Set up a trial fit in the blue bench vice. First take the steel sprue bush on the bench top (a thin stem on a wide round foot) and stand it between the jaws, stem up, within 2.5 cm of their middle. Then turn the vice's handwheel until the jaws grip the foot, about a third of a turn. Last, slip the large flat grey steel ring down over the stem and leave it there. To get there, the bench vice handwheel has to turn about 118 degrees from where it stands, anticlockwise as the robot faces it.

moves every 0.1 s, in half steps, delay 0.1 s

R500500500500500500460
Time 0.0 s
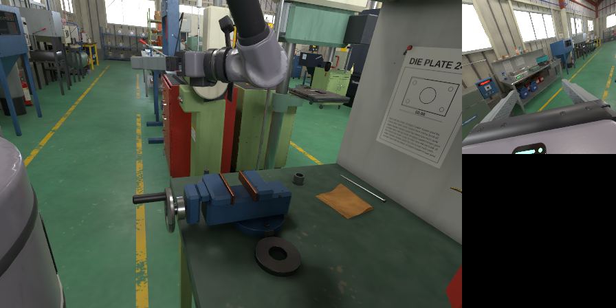C525 R458518403409509541541505591110e480454338

R504510502498502498460
R511524505493506493460
R519540508489512487500
R525554511484518484460
R529562513480520480470
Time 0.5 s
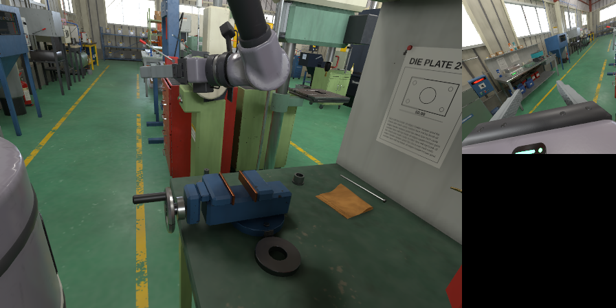C525 R462526405414519547549509587070e481454337

R533564513480520478500
R535566512480520478500
R533566513480520478500
R533566513479522476500
R535566512477522476500
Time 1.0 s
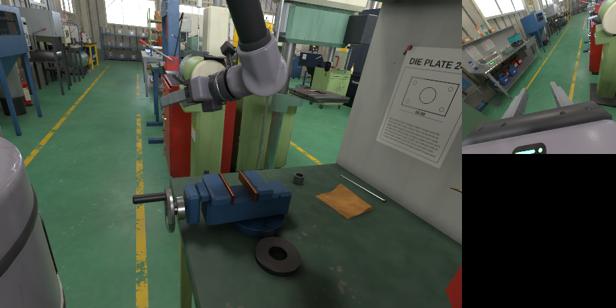C525 R471545409429544556566513574055e481453337

R535564510478520478500
R535566510479520476500
R535566510479522476500
R535564510479522476500
R535564508479520476500
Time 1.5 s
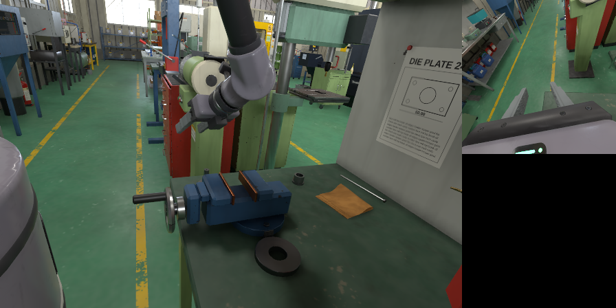C525 R480563412451566556581512557055e479455340

R535564508479520476500
R535564508478522478500
R537562508480522478500
R533556509482518478500
R527546507484516482500
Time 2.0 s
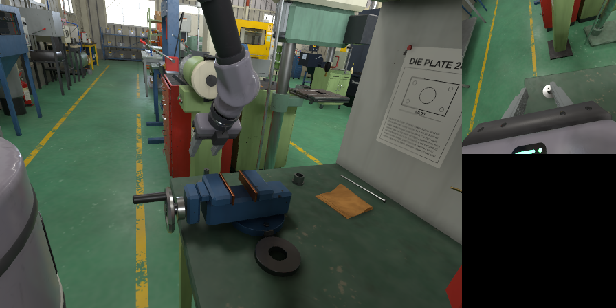C525 R490580414474584549591505540055e476459345

R519532504488512485500
R514520503493508489500
R508514501495506492500
hold
R500502500
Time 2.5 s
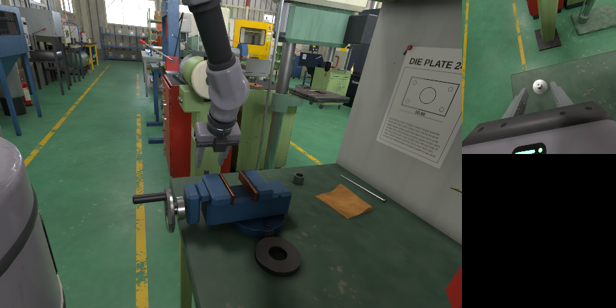C525 R493586414484588544594500533055e474461348

hold
R502502500
hold
R500500500
hold
R500500500498500500484
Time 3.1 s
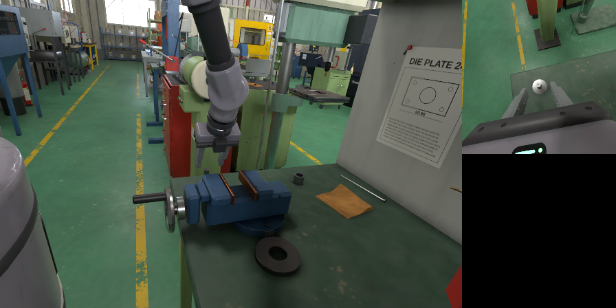C525 R493586414485588544594500533055e474461348

R498502502498504500500
R498508502500510500500
R496514504500516500500
R495518507500522500500
R495520507502526500500
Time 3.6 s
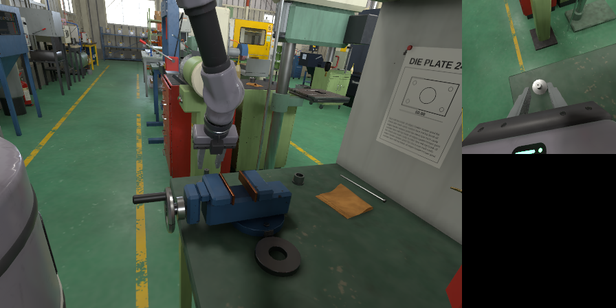C525 R493589415490589545598500522039e473462350

R495524507502526498500
R497528508500524498500
R495530513498518500500
R497530514500512500500
R500528516
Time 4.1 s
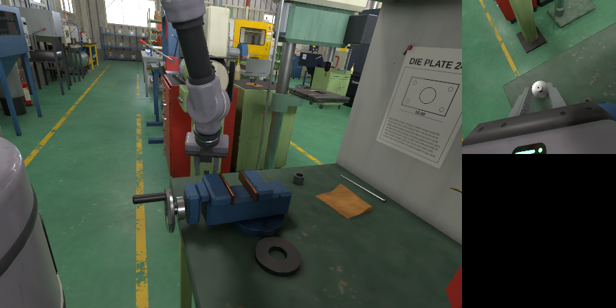C525 R491597418498589546600501502039e470467354

R501518512
hold
R500500500
R500500500500500500461
hold
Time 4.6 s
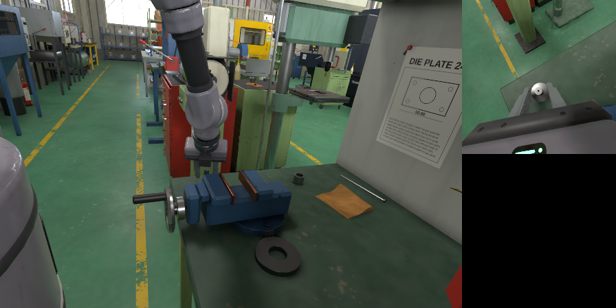C525 R491600419499589547600500502039e470470355

hold
hold
hold
hold
hold
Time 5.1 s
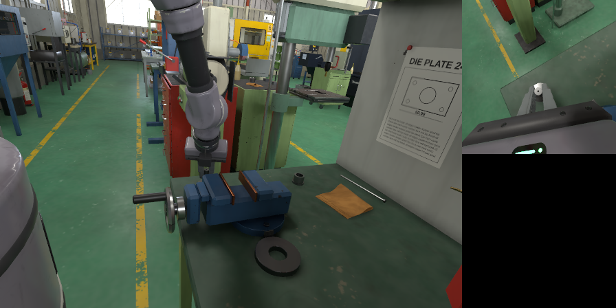C525 R492600419499589546600500502017e470470355

hold
R500500500500500500510
R500500500500500500507
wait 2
R500500500500498500500
R500500500500488500500
R500500500500478500500
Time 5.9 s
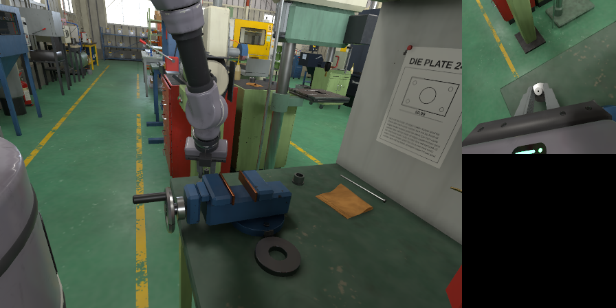C525 R491600420498589546600500504024e471470355

R498500500500474500500
R498500498500476500500
R500500500500486500500
hold
R500500500
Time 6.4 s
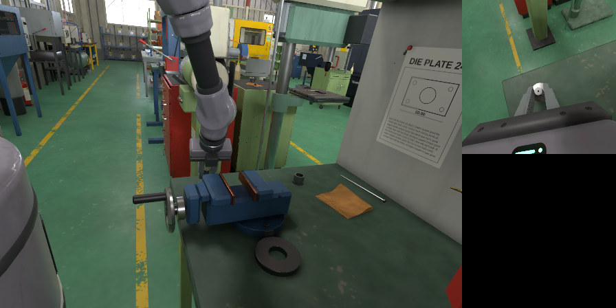C525 R491600419490589545597500522024e473472354

R500500500500500500477
hold
hold
hold
hold
hold
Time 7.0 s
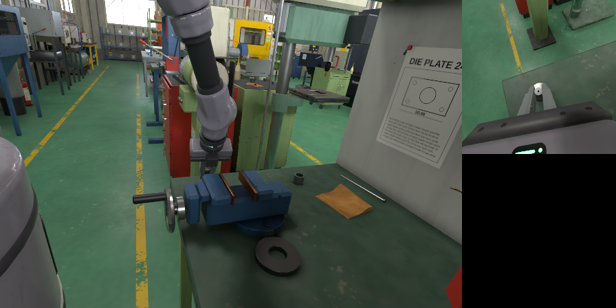C525 R491600419490589545597500522016e473472354

hold
hold
R502478496
R505454491
R510432479
R515418468
